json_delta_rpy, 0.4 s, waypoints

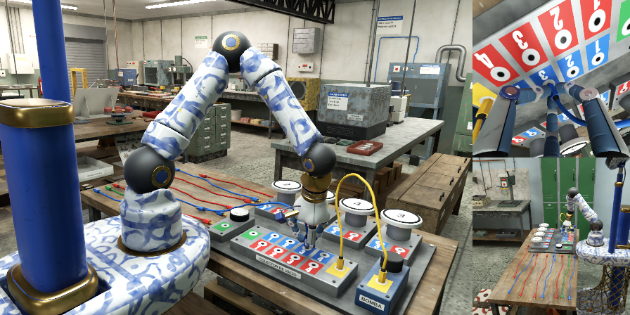R 361 -249 926, 25 16 -95, 77 56 30, 11, tips 0 -9 139, 12 10 146, -13 10 146. Base. Camera -373 -610 1363, 74 62 -26, 64 -76 3

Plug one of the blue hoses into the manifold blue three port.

{"arm": {"position": {"x": 1.2, "y": -0.1, "z": 19.0}, "rotation": {"roll": -7.0, "pitch": 10.6, "yaw": -0.6}, "thumb": {"thumb_x": 0.0, "thumb_y": -9.8, "thumb_z": 6.2}, "index": {"index_x": -5.3, "index_y": -5.9, "index_z": -3.8}, "middle": {"middle_x": 4.6, "middle_y": -5.1, "middle_z": -3.1}}}
